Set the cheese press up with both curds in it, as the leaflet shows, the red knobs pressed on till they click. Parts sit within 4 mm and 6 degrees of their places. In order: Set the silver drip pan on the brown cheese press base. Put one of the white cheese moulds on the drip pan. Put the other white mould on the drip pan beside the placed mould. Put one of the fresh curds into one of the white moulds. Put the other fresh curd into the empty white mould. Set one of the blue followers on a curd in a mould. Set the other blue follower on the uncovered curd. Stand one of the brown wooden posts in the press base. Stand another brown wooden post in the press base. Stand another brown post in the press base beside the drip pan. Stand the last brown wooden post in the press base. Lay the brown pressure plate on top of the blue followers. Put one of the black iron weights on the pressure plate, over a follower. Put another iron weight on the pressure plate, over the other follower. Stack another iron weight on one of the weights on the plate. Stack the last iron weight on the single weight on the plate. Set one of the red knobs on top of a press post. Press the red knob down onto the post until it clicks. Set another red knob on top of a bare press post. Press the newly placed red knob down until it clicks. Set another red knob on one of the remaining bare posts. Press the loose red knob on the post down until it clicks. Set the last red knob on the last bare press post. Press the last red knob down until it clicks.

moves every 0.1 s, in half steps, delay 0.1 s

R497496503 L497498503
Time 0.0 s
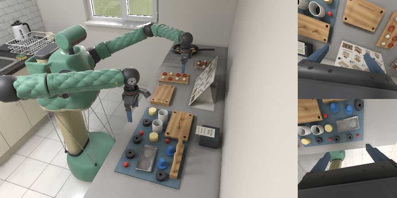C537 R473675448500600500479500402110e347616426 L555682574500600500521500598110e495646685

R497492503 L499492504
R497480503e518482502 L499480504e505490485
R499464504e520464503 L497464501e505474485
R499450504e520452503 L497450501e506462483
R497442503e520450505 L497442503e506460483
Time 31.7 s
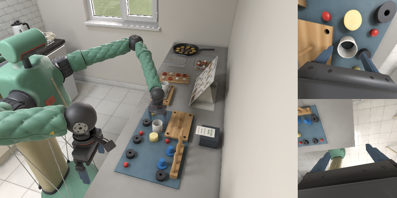C537 R448650352500600500479500402110e322591330 L506737499500600500406500534086e467646615

hold
hold
hold
hold
hold
L498498506
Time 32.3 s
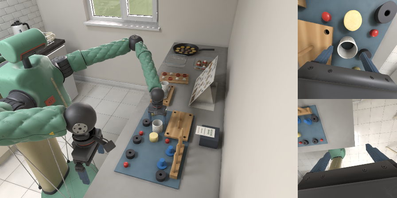C537 R447650352500600500479500402110e322591330 L506737499500600500406500534086e467646614

L497498508
hold
L499498504
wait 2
L499500502
L497504501
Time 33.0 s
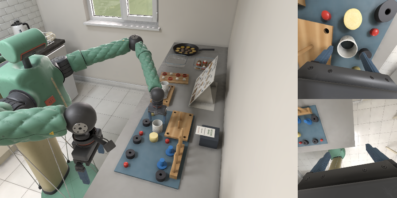C537 R447650352500600500479500402110e322591330 L506738499500600500406500534086e467646615

L497518501e508508482
L498530499
L500536500
L499534502
L497524503
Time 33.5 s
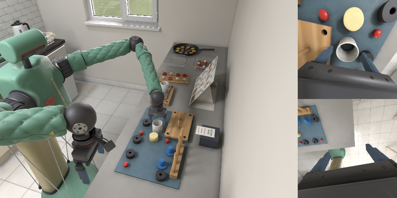C537 R447650352500600500479500402110e322591330 L506743499500600500406500534086e468648614

L497512503
hold
hold
L499496502500500500478
hold
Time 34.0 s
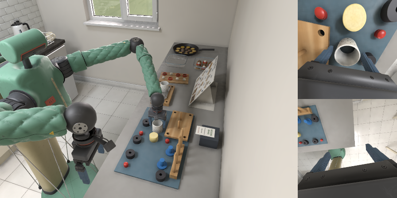C537 R447650352500600500479500402110e321591330 L506747499500600500406500534086e468650613

hold
L497498501
hold
L497498501500500500496
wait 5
L497500501
hold
hold
hold
L499496502
L499490504
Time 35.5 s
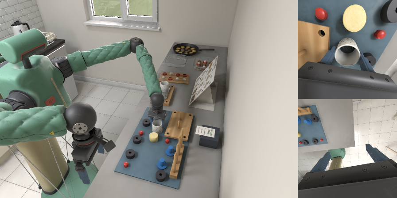C537 R447650352500600500479500402110e322591330 L506747499500600500406500534067e468650613

L498474506
L499458515
L504448539
L508448570e474480552
L510454596
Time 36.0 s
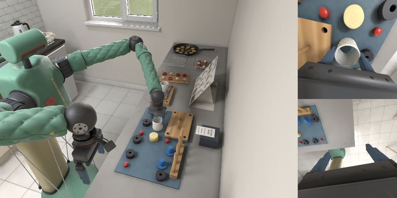C537 R448650352500600500479500402110e321591330 L506740502500600500406500534067e466647617

L513462612
L515476619
L517478620e451504576
L515482617e451502570
L513482616e450506566
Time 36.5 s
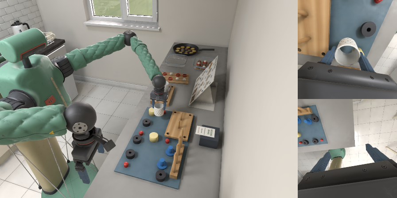C537 R447650352500600500479500402110e322591330 L510732529500600500406500534067e453645639

L514482621e449512563
L514482621e449510559
L515482619e447512558
L515484619e449512552
L515486617e454510543
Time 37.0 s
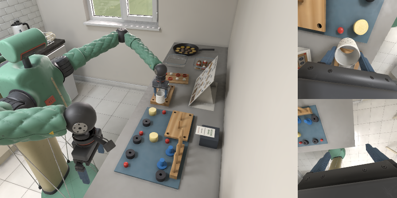C537 R447650352500600500479500402110e322591330 L514728560500600500406500534067e437647658

L514492615
L512508603
L509520585
L507530555
L501534528
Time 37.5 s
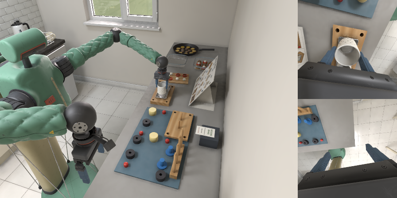C537 R447650352500600500479500402110e322591330 L518729587500600500406500534067e424651670

L499524508
L497512501
hold
L496498499
L498496499
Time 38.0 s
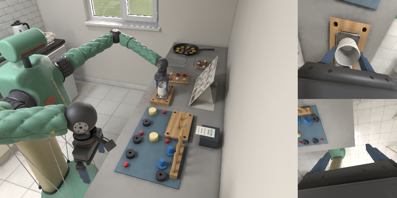C537 R448650352500600500479500402110e322591330 L518735591500600500406500534067e423654671

hold
hold
hold
L499496497
hold
L497496497
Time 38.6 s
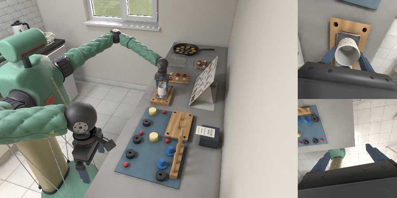C537 R448650352500600500479500402110e322591330 L519735591500600500406500534067e423653671

hold
hold
hold
L499502502
L499508502
L499518502e514500490
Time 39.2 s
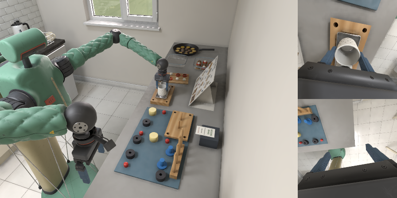C537 R447650352500600500479500402110e322591330 L519735591500600500406500534067e423654671

L499524504e514500490
L499520502
L497514501
L496504499
hold
